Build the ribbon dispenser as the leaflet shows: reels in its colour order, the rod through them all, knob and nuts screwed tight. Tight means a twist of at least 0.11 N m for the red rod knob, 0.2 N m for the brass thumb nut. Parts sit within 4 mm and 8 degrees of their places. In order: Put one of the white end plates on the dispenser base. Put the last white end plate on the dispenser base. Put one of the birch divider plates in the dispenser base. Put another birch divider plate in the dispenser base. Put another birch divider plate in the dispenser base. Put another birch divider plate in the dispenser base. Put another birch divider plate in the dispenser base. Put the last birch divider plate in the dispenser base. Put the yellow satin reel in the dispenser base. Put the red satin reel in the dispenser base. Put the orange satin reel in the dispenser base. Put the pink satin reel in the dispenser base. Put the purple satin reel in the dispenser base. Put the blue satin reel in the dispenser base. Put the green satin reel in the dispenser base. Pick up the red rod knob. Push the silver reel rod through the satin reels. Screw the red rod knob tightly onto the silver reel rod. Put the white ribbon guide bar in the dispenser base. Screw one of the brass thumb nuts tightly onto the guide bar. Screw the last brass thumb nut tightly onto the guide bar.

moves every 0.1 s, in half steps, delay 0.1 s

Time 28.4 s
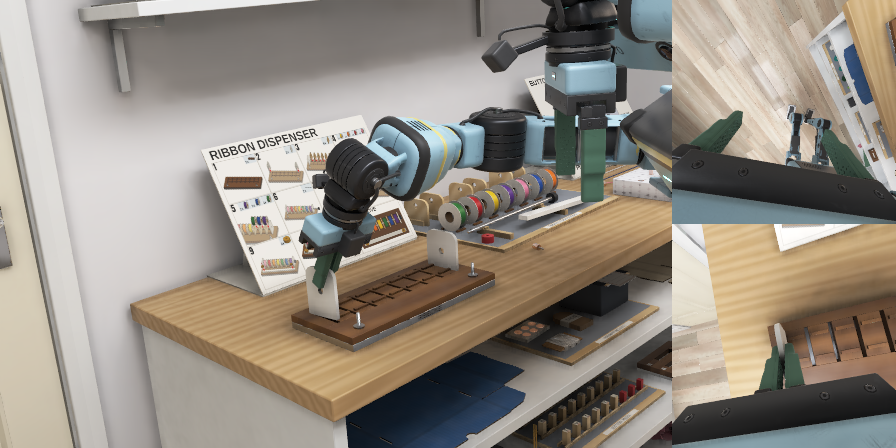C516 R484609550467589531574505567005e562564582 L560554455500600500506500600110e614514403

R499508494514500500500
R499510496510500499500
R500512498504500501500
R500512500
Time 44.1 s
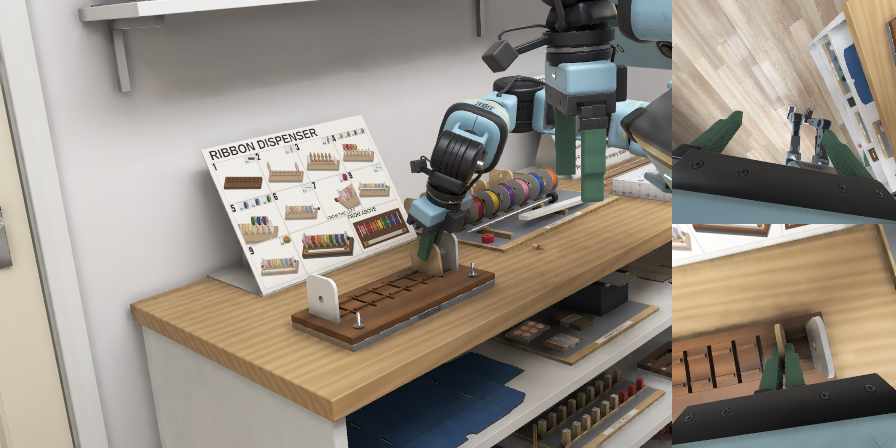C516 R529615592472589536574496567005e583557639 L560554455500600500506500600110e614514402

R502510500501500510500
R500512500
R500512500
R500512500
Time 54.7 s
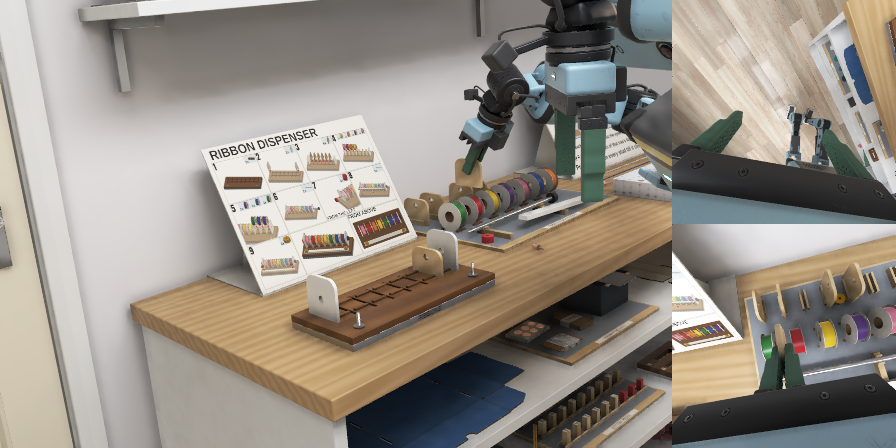C516 R561596670466586537574500568005e653572668 L560554455501600500506500600110e614514402

R455498399500500498500
R455498399
R454498397e411466486
R453496399
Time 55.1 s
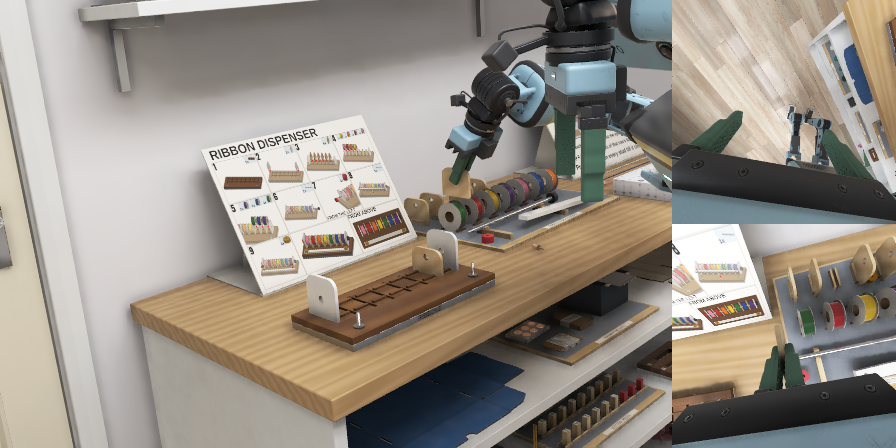C516 R550595645466586537574500568005e631564667 L560554455501600500506500600110e614514402

R455494401
R455498399500502500500
R453498399
R453496399e404468446
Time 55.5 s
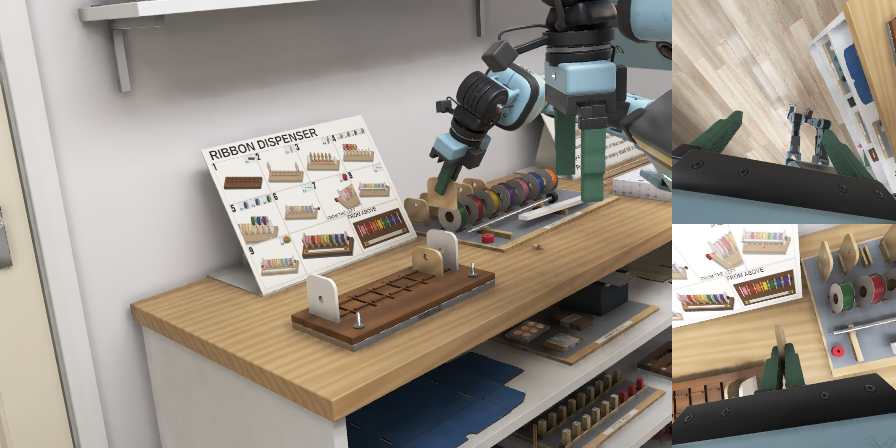C516 R541594626466586538574500567005e615559662 L560554455500600500506500600110e614514402

R453496399
R455496399
R455498399
R453496399
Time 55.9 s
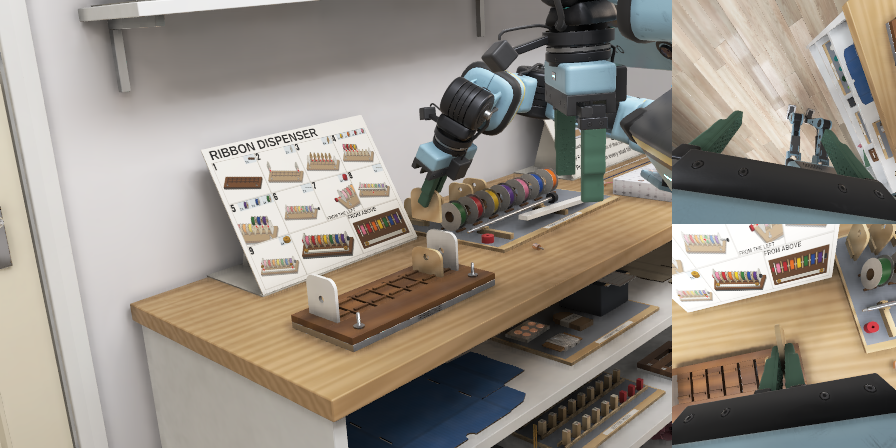C516 R530594601466586537574500567005e590553645 L560554455501600500506500600110e614514402

R455496403500500498500e431480418
R467496429497500490500e453470431
R481500459496500483500e476470454
R492526485496498485500
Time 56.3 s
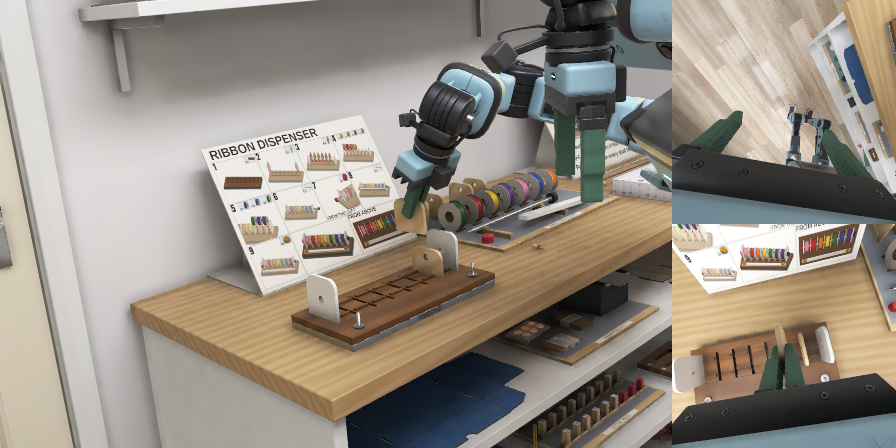C516 R523593586471589537574496567005e580549632 L560554455501600500506500600110e614514402

R498554498
R500570502498500498500
R500566502
R500550500
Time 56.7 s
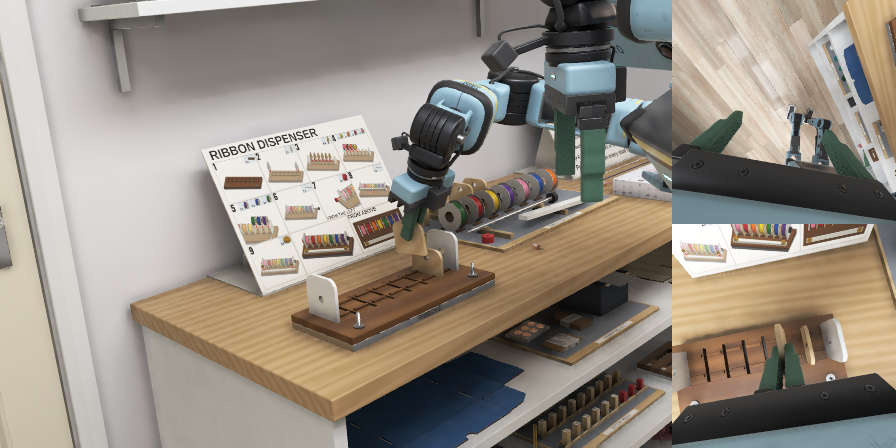C516 R522606585476590535574494567005e577553630 L560554455501600500506500600110e614514402

R502532500
R502516500
hold
hold
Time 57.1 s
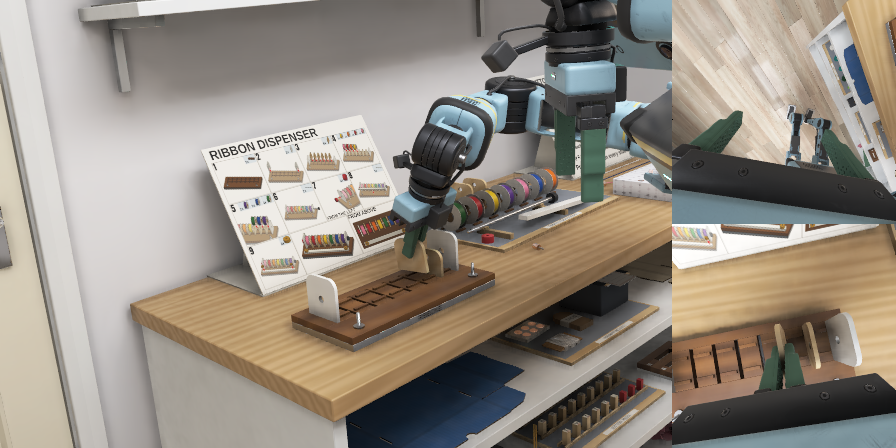C516 R522611585476590535574494567005e577556631 L560554455501600500506500600110e614514402

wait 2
R498502500
R498506500
R500512500
R500512500
R500512500
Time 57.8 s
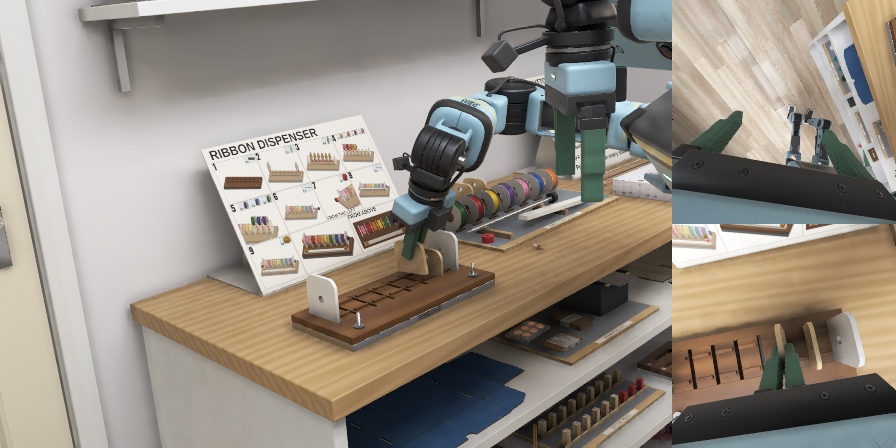C516 R522612585476590535574494567005e577556630 L560554455501600500506500600110e614514402

R500512500
R498508500
R496504499
R494502501
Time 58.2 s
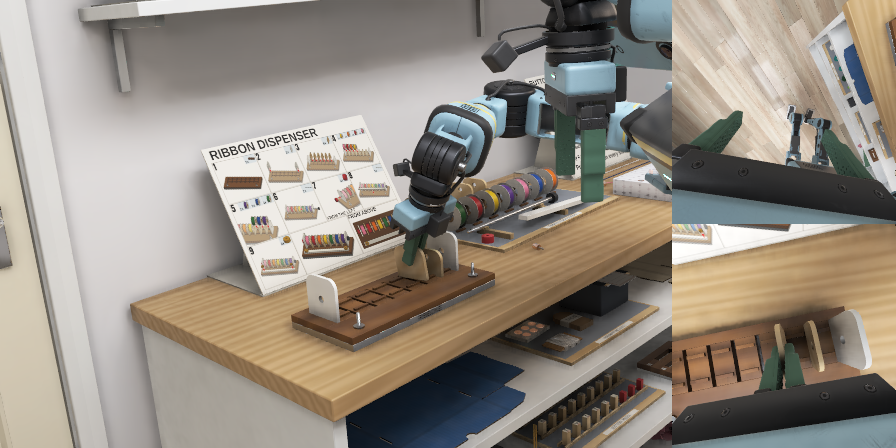C516 R522614585476590535574494567005e577558630 L560554455501600500506500600110e614514402

R494502501
R498502500501500506500
R500504500502500512500
R502506500502500514500e505498507
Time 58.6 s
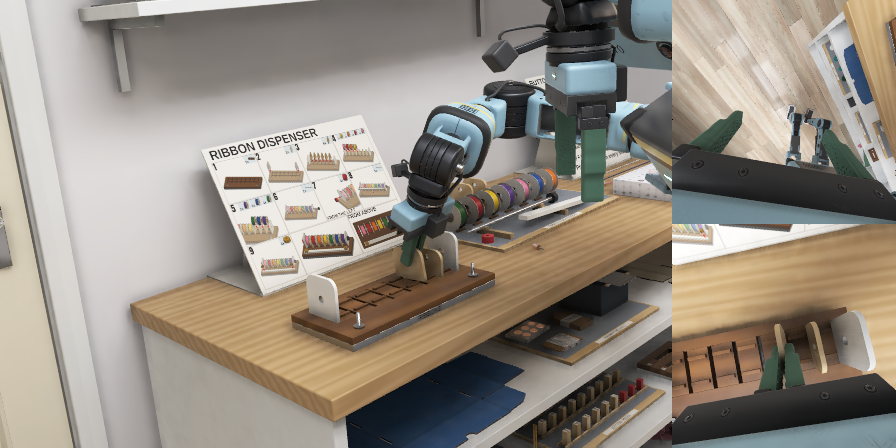C516 R521615585474589536574495567005e577558631 L560554455500600500506500600110e614514402

R502508500502500514500
R502512500
R502516502
R500518502
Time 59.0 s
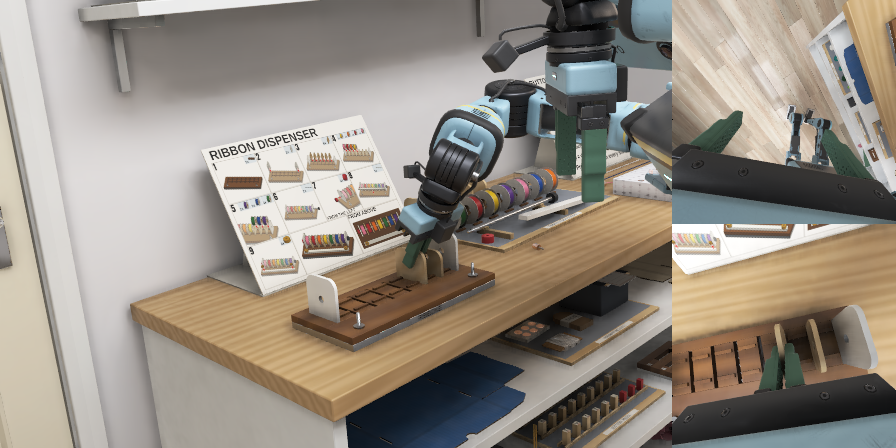C516 R522616585467587537574500567005e577558631 L560554455500600500506500600110e614514402

R500512500
hold
R500504500
R500504500500500500500
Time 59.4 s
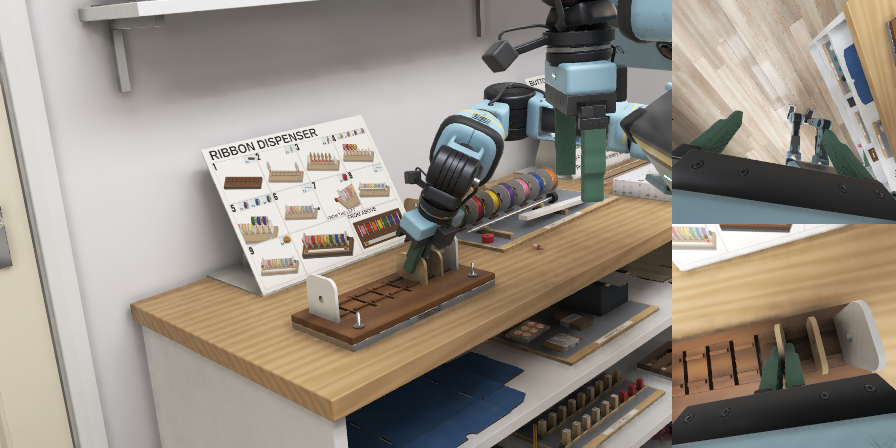C516 R522618585466586537574500567005e577559631 L560554455500600500506500600110e614514402

hold
R500504500500500500515
hold
hold
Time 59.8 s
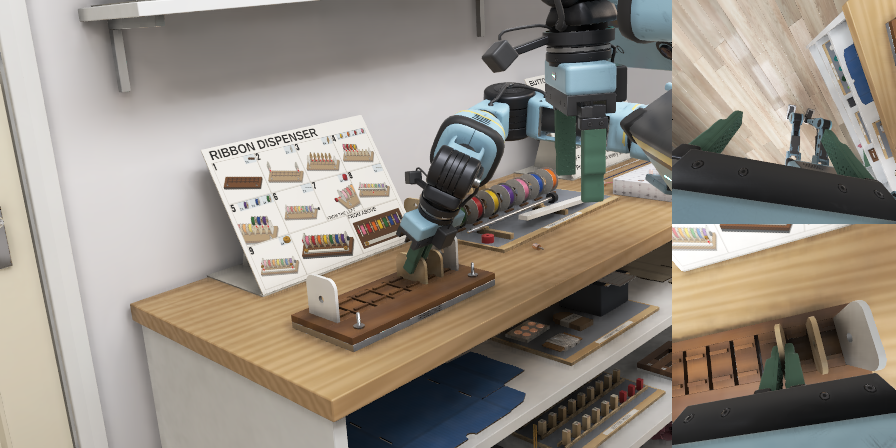C516 R522618585466586538574500567014e577559631 L560554455500600500506500600110e614514402

hold
hold
hold
R500488500
R500476500
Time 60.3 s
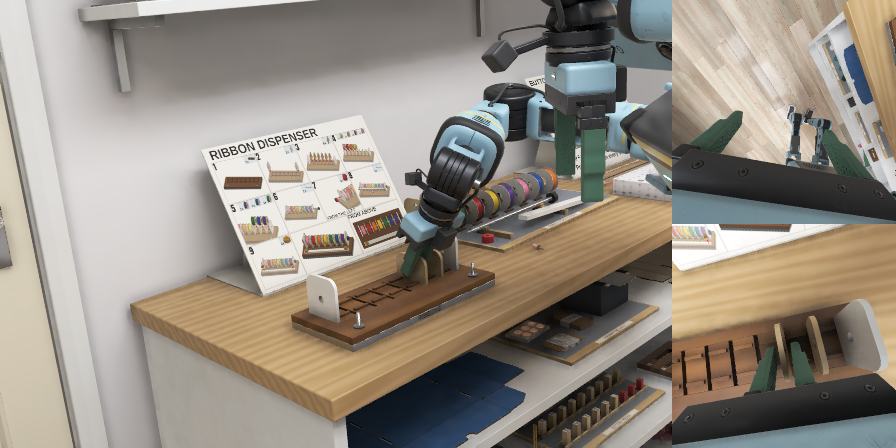C516 R522618585466586537574500567020e577559631 L560554455501600500506500600110e614514402

R500454500
R501436504e510466503
R507426521e520460515
R516430543500500500508
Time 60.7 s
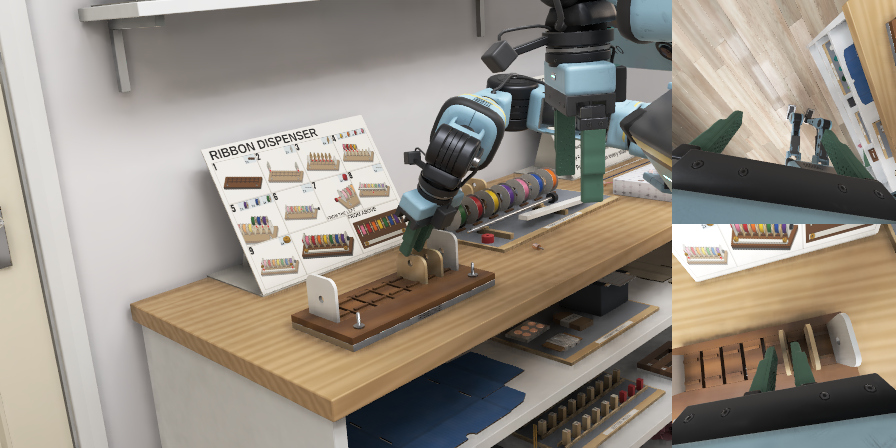C516 R523605586466586537574500567020e580552633 L560554455501600500506500600110e614514402

R526460572
R534490593
R536506602
R538506602e581518572
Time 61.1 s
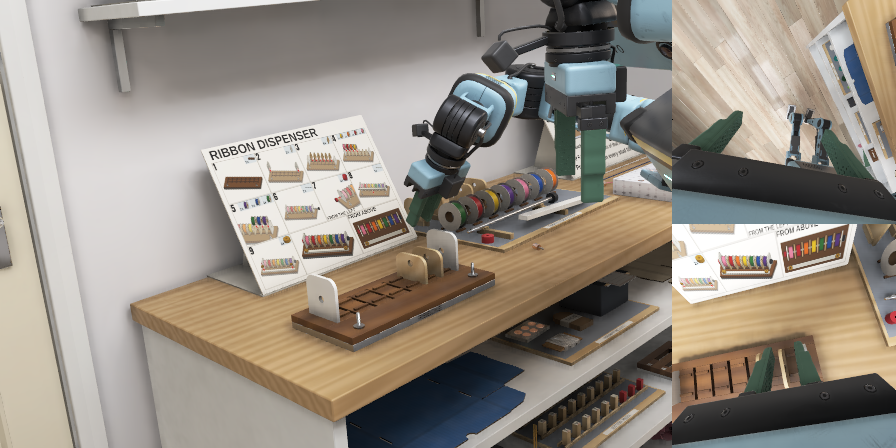C516 R529600605466586537574500567028e593553647 L560554455501600500506500600110e614514402

R540506602498500498500e588518567
R538506602e589522559
R536506604500500500500e590526551
R536506602e593528545
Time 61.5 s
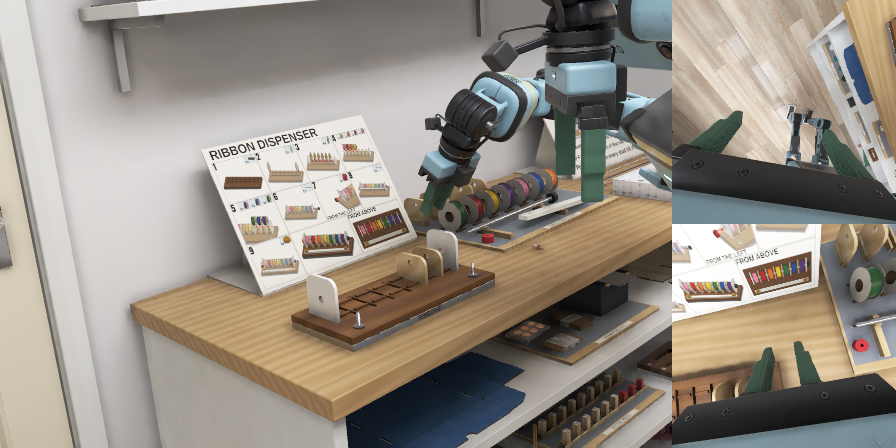C516 R538601627466587537574500567028e613558660 L560554455501600500506500600110e614514402

R539506600e592530537
R538506602e591532531
R536506602500498500500
R536506602
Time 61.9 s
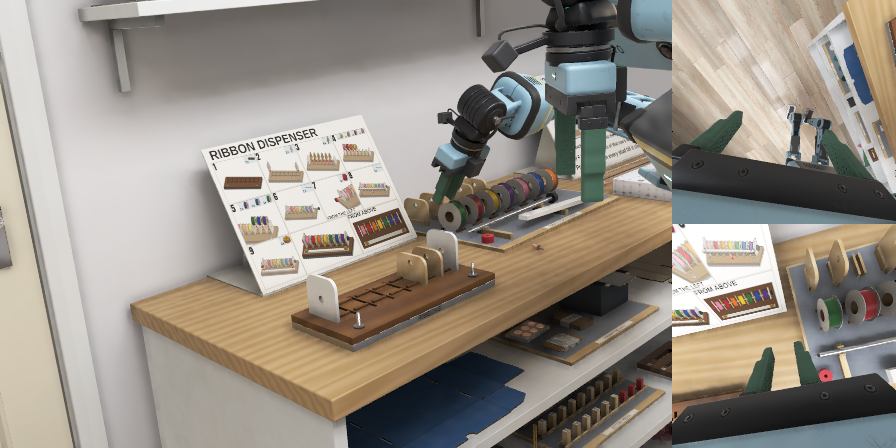C516 R545603647466587537574500567028e627563666 L560554455500600500506500600110e614514402

R538506604
R536506602
R538506602
R536504602
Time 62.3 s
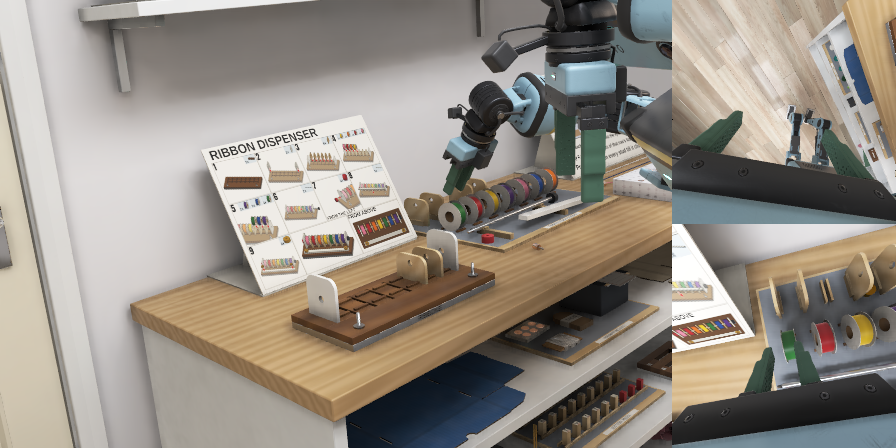C516 R554604669466587537573500568028e644569668 L560554455501600500506500600110e614514402

R536506602e551524495
R536506602e541526494
R536504604
R536504604502500502500
